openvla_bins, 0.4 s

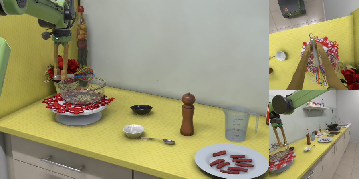R -292 -56 1722, -6 97 22, -87 -16 47, 16. Camera 1631, 0 -94 -34

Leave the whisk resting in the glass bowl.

127 128 129 128 128 128 0
